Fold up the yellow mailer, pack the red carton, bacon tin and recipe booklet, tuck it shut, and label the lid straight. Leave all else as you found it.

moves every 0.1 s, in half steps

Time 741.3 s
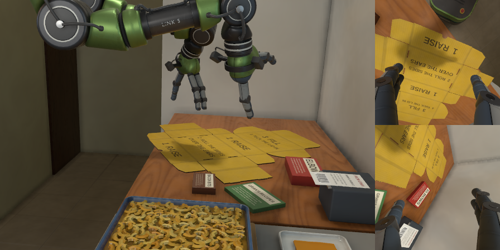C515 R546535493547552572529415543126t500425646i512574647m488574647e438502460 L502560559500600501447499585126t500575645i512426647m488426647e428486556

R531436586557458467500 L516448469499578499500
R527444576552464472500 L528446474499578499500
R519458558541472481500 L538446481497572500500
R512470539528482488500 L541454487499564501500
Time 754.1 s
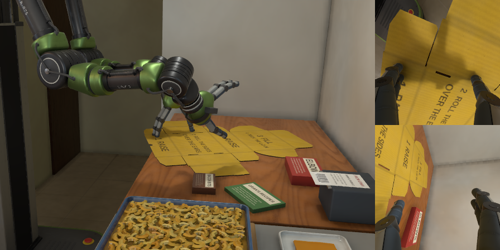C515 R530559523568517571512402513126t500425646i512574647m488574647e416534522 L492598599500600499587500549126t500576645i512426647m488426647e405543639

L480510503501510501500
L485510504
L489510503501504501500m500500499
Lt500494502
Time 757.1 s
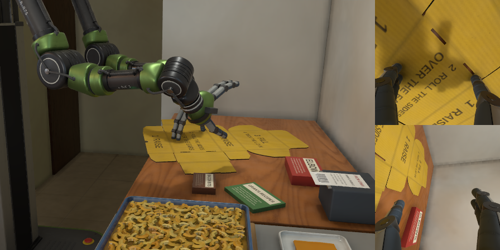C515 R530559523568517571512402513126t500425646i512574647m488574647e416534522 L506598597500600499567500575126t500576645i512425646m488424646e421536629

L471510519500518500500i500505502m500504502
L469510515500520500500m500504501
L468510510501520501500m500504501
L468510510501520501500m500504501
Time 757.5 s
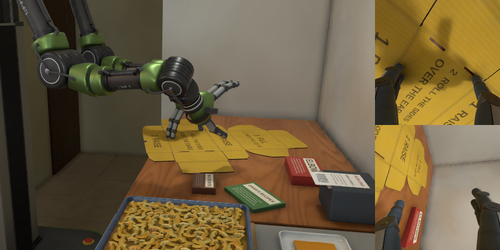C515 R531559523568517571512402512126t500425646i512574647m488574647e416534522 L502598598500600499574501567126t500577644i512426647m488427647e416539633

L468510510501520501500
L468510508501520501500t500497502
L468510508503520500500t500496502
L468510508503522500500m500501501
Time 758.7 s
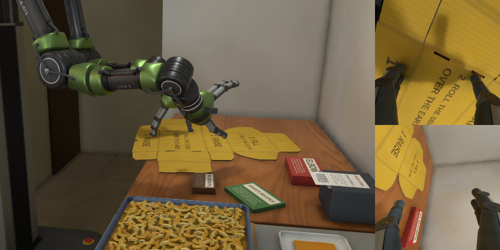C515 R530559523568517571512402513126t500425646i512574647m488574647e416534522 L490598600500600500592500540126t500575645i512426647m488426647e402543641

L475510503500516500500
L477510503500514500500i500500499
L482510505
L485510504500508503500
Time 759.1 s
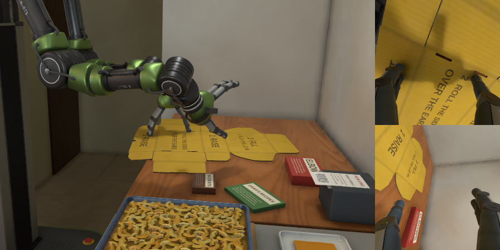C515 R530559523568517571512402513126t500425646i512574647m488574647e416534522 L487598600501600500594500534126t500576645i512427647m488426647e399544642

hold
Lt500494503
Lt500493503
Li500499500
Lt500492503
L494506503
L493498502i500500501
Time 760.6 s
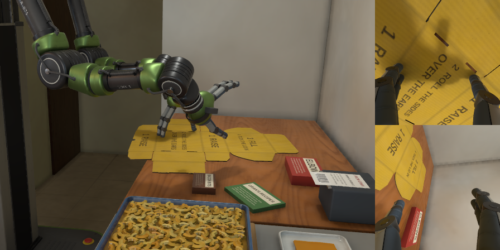C515 R531559523568517571512402513126t500425646i512574647m488574647e416534522 L496596595500600500579500561126t500574646i512426647m488426647e411540634

L508516497
L501514501
L499512501t500501500
L499512501500500500500
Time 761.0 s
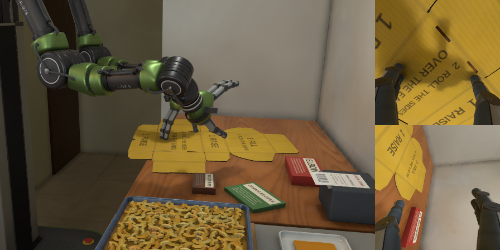C515 R530559523568517571512402513126t500425646i512574647m488574647e416534522 L498598594500600500576500565126t500575646i512426647m488426647e413539632

hold
L499510507
L499510513
L496510521500502500500t500500499
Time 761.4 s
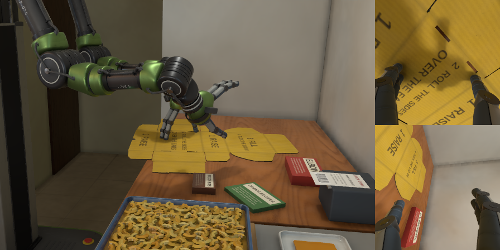C515 R530559523568517571512402513126t500425646i512574647m488574647e416534522 L498598594500600500576500565126t500575646i512425646m488425646e413539632

L492510526500506500500m500501500
L483510526500510503500i500503501
L478510520500514503500m500503501
L472508515501516501500m500503501
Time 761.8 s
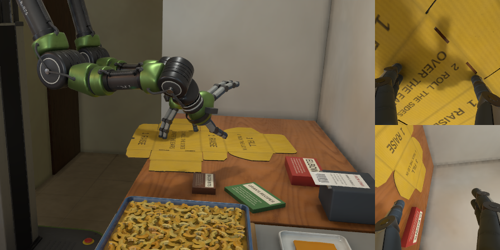C515 R531559523568517571512402512126t500425646i512574647m488574647e416534522 L497598597500600499578500562126t500576645i512424646m488424646e411541635

L470508510500516500500i500503501m500503501
L469508506500518500500t500498501i500503501
L469508506500518500500t500497502i500503501m500502501
L470508505503518500500
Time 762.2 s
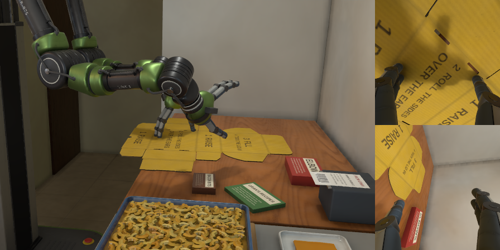C515 R530559523568517571512402513126t500425646i512574647m488574647e416534522 L493598598500600499584501554126t500578644i512426646m488427646e406542638

L472508506503516500500t500496502
L476510505501514501500t500495502i500502501m500501501
L479510505500512500500t500495502
L482510505500510500500
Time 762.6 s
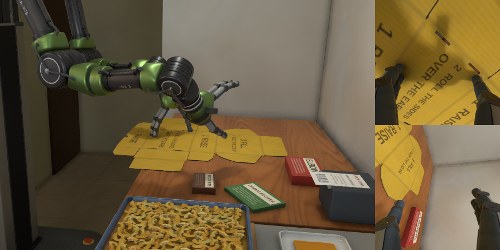C515 R530559523568517571512402513126t500425646i512574647m488574647e416534522 L490598598499600499588501548126t500577644i512427647m488427647e403543639

hold
Lt500495503i500501501
Lt500494503
hold
Lm500499500
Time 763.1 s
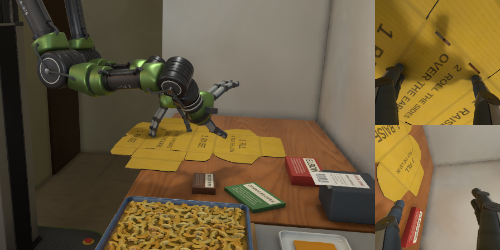C515 R530559523568517571512402513126t500425646i512574647m488574647e416534522 L489598598500600499589501546126t500576645i512427647m488426647e402543640

Lt500494503
R499500501 L490510504501502499500
R497514500 L487508504501502484500t500493502i500501500
R496528499501502499500 L485506504498502470500i500500501
R494540500503502497500 L483504506497502460500i500500501m500500499
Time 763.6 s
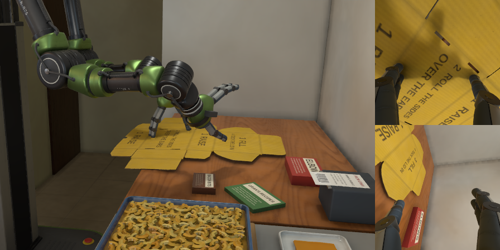C515 R530562523569517571512401512126t500425646i512574647m488574647e416534522 L489597598510599498588492546126t500573646i512426647m488426647e399544642

R493542504506500494500 L482506505496502458500i500501500
R493542507507500493500 L482508505499502460500t500497501i500501500
R495540511508498491500 L485510504499502466500t500498501
R496530521513496487500 L490512504500502475500i500501500
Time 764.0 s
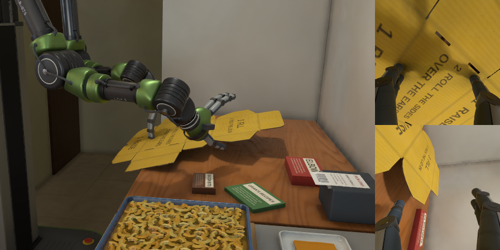C515 R529569524569510572507401507126t500425646i512574647m488574647e415534522 L487595598530595496585475546126t500574646i512426647m488426646e390545648

R496518533520494483500 L493514504500502480500t500498501
R498510545524492478500 Lt500498501
R499506552524492478500 L496514504m500500501
R505506564521492481500 Lt500499501
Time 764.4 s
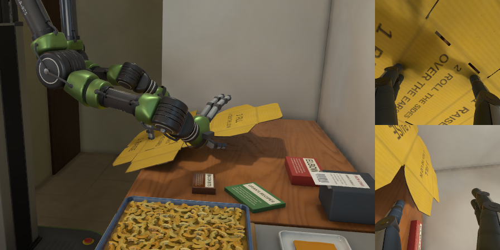C515 R529571532566492575495400494126t500425646i512574647m488574647e415534523 L487595598536593494584471546126t500574646i512426646m488426646e387545650

R508504572517492486500
R511502572511492491500 Lt500499500
R509500562507492493500
R506498542 L499518504504500504500t500500499i500501501
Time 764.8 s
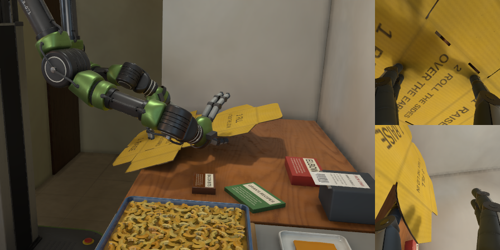C515 R530571542562484577490401487126t500425646i512574647m488574647e418533525 L487595598535593494584471546126t500574646i512426646m488426647e387545650

R502498524501494499500 L501518504506500511500
R499496510 L504520504506500523500
R497494506500496500500 L506522503508502532500t500500501
R496490504500496500500 L506524503506502540500
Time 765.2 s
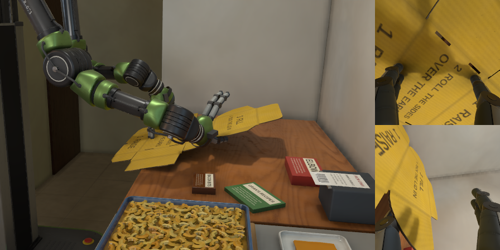C515 R530571545559483579489402486126t500424645i512574647m488574647e419533526 L488596598521598496587483546126t500575645i512426647m488426647e392545647

R496488504500494500500 L506524503506502542500m500501500
R493480502500488500500 L504524504506502537500m500500499
R493474502500480500500 L501522504505502530500
R489466500500472500500t500502501 L499520504
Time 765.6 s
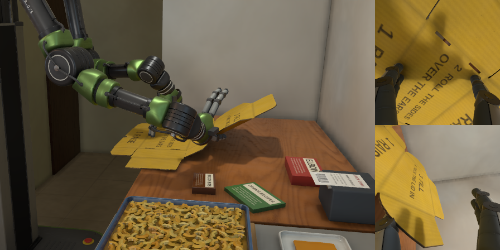C515 R529568545553482583490402485126t500423644i512574647m488574647e420532525 L489597598501600499589499546126t500575646i512426647m488426646e401544641

R484462502500466500500t500503502 L496520504
R477460503499464501500
R470460505499466501500t500504502 L494520506
R463462506500468500500t500504502
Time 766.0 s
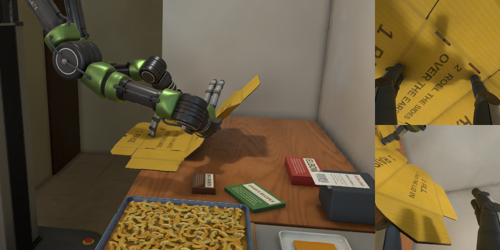C515 R525561546535483592494402484126t500424645i512574647m488574647e427527521 L489598598500600499589500546126t500575646i512426647m488426646e402543640

R456464505500468500500t500504501 Lt500500499
R448464505500468500500t500504501 Lm500500501
R441462507500468500500
R431462508500468500500 L493518504m500501501
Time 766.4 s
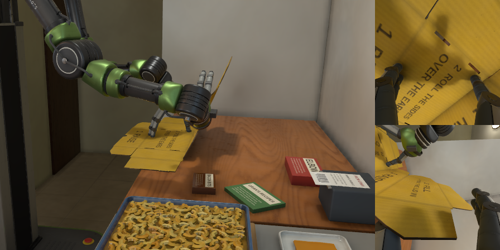C515 R517556546519483597496402483126t500426646i512574647m488574647e428527520 L489598598500600499589501545126t500574645i512425646m488425646e402543640

R427464507500470503500
R436476502503484517500
R453486499500500528500
R475494512481508531500t500501500 Lt500501501m500502501
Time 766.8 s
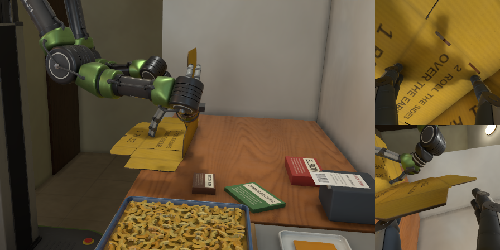C515 R505551547512484598508402483126t500427646i512574647m488574647e422530522 L489598598500600499589501545126t500575645i512426647m488425646e402543640

R491494527457508522500
R502496538442504514500t500499500
R505500538442500508500t500498500
R503508528448498502500
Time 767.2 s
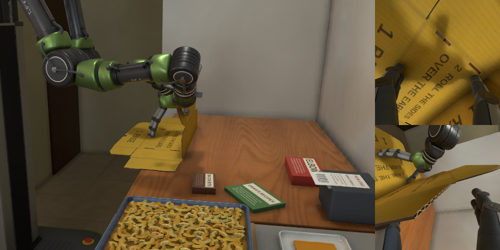C515 R505552552514517598516402514126t500427647i512574647m488574647e418534526 L488598598500600499589500545126t500575646i512426647m488426647e402543640

R499516513450496497500t500497499
R494522494455496492500
R491524480459494491500t500497499
R488524466462496496500t500497499 Lt500500499
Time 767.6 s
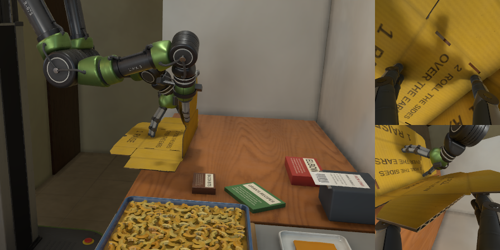C515 R504556551513541590510409540126t500425646i512574647m488574647e418534530 L489598598500600499589500545126t500575646i512426647m488426647e402543640

R485526461463500503500t500498499 Lm500501500
R482526458466508506500
R480530464472514506500t500501500
R476536474480520509500
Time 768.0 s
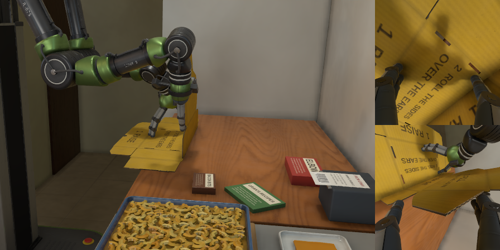C515 R501561544515558580516419556126t500424645i512575646m488574647e415536530 L489598598500600499589501545126t500575645i512426647m488426646e402543640

R476546488490524513500
R482562499500520523500
R492572506506510528500
R503572511512500522500 Li500501500
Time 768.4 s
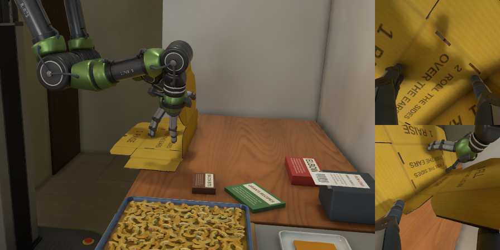C515 R499572543515560578532422554126t500425645i512575646m488574647e413537531 L489598598500600499589501545126t500575645i512426647m488426646e402543640

R510562513511492508500 Lm500501501
R517540511510486490500i500499501
R521522507505480474500i500498501
R527506504499476463500 Lm500502501
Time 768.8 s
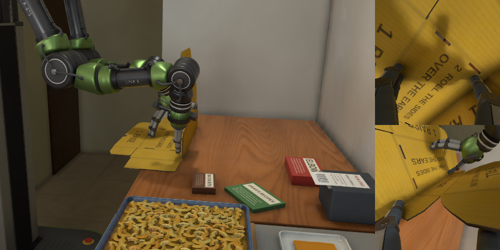C515 R502579544511555583523417552126t500425645i512575646m488574647e416535530 L489598598500600499589501545126t500575645i512426646m488426647e402543640

R533500501498472456500
R535498504503472453500i500497501 Lt500500501
R535498507513474452500
R534498514523478453500 Lt500500501i500501501
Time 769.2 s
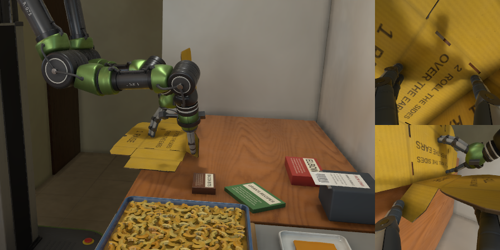C515 R508579545512548587491413549126t500425645i512574647m488574647e416535529 L489598598500600499589500545126t500575646i512426646m488426647e402543640

R533498521529484459500
R529498528535490467500t500501500
R522500532536494477500 Li500501501
R515500531534498485500
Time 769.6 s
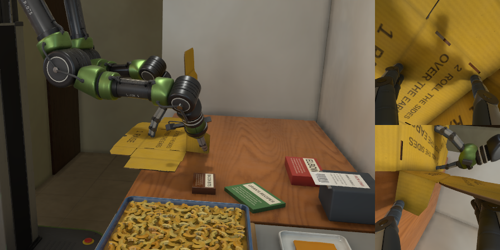C515 R512578550513527595472409530126t500425645i512572647m488574647e418534528 L489598598500600499589500545126t500575646i512426647m488426647e402543640

R509498525525500494500i500501499
R510496515517504508500t500501501i500502499 Lt500500499m500502500
R513494507507506521500
R518494498502506533500i500503499 Li500501500
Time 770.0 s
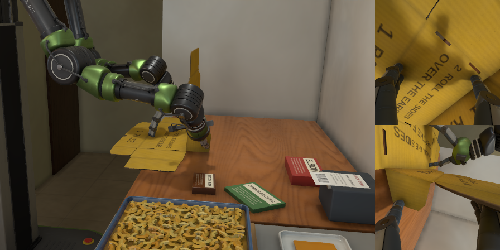C515 R514577552514518597478405521126t500424645i512573647m488574647e422532527 L489598598500600499589501545126t500575645i512426647m488426646e402543640

R520494491499506535500
R514494474496506530500
R505492457492504523500
R492488436490504516500t500499500 Lm500502501
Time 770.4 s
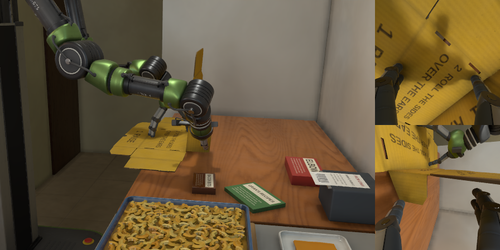C515 R517577548514522597494403523126t500426646i512574646m488574647e428527524 L489598598500600499589501545126t500575645i512426646m488426646e402543640

R486480422489504514500
R479474418492506520500 L494518506
R475466420495506526500
R466458423498508534500 Lt500500501
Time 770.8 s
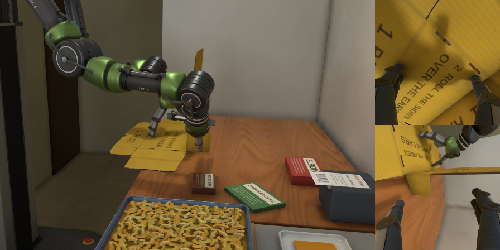C515 R513572533514529595508404528126t500424646i512574646m488574647e428526519 L489598598500600499589501545126t500575645i512426646m488426646e402543640

R463452426501510537500 Lm500502502
R472462448500508528500
hold
hold
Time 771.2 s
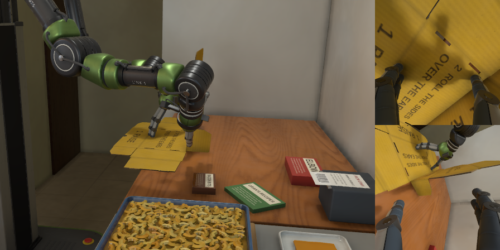C515 R509566524513531594524407527126t500424646i512574646m488574647e428524515 L489598598500600499589500545126t500575646i512426647m488426647e402543640

R500498503
R500498503500500500500
hold
Lt500500499m500502500
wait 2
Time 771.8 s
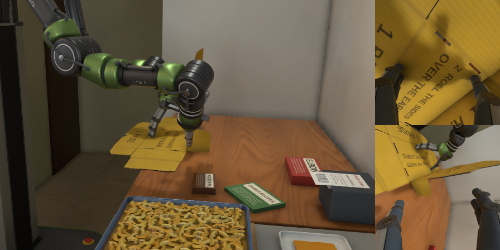C515 R509566524513531594524407527126t500424646i512574646m488574647e428524515 L489598598500600499589501545126t500575645i512426646m488426647e402543640

R500500503 Lm500503500
R500502503 Lm500503501
hold
hold
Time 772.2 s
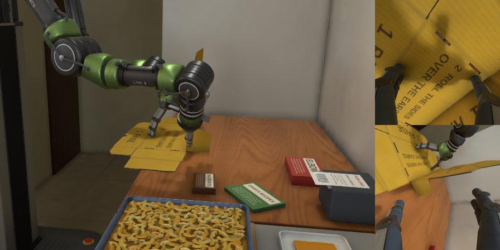C515 R509566524513531594524407527126t500424646i512574646m488574647e428524515 L489598598500600499589501545126t500575645i512426646m488426646e402543640

Lt500499501i500502501
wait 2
R455496506503508494500
R408492511505516489500
R369492515511522483500
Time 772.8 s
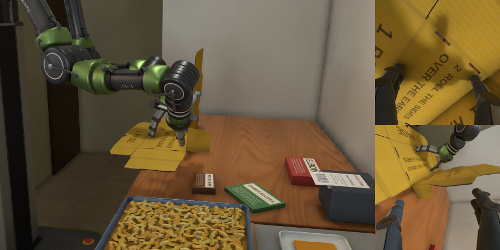C515 R500566525520529594522405524126t500424646i512574646m488574647e420530517 L489598598500600499589500545126t500575645i512426646m488426646e402543640

R359488516515522481500 Lm500503502
R362492514521518481500
R364498511522516483500
R367508508528514483500 Lm500503501
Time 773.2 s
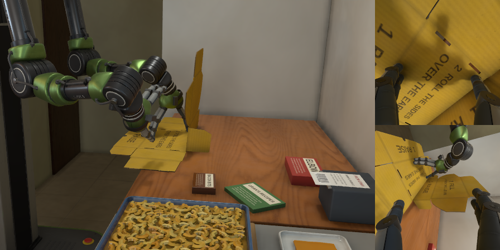C515 R479564527532517593514402514126t500424646i512574646m488574647e394542527 L489598598500600499589501545126t500575645i512426647m488426647e402543640

R367518505532512481500 Lt500499501i500502501
R373532502538512481500
R378546499541510481500
R397562500541508481500
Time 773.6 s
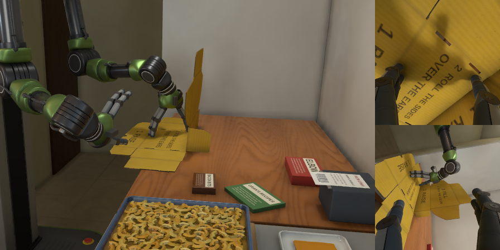C515 R455570526540490591502401489126t500424646i512574646m488574647e378545538 L488598598500600499589501545126t500576646i512426647m488426647e402543640

R414574500538506478500
R435592504535504478500
R448604508531504480500 Li500501501
R468590522522502485500
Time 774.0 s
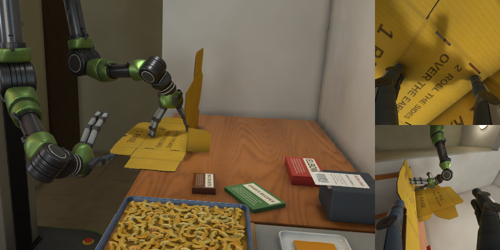C515 R443585526540466585489406468126t500424646i512574646m488574647e378545538 L489598598500600499589500545126t500575646i512426647m488426647e402543640

R485560538513502490500 Lt500498500
R501530568504498496500
R510512599
R516504619499496499500 Lm500503501
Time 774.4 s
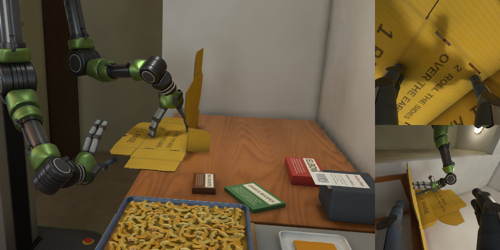C515 R443591539538461584486408464126t500424646i512574646m488574647e377545539 L489598598500600499589501545126t500575645i512426647m488426647e402543640

R518500623499496499500
R516496599
R510490571 Li500502500
R506476540
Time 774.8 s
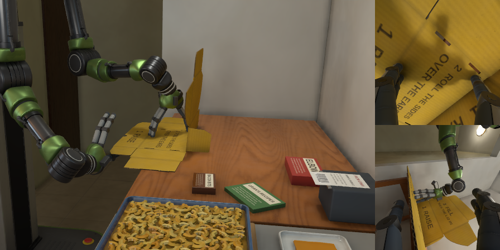C515 R445590555537461585486408464126t500424646i512574646m488574647e370545546 L489598598500600499589501545126t500575645i512426647m488426646e402543640

R505462521
R506446508
R510436501
R518434498 Lt500498501
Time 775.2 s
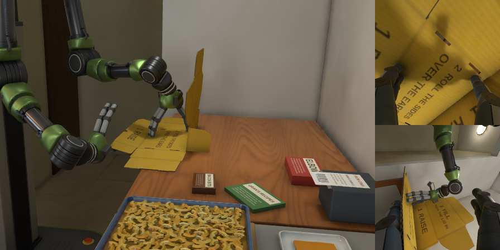C515 R446582556537462585486407465126t500422645i512574646m488574647e365544549 L489598598500600499589501545126t500575645i512426646m488426646e402543640

R530436498t500504501 Li500502501
R541446495t500507502
R548454494t500509503 Lt500499501
R548466494t500509503 Li500502501
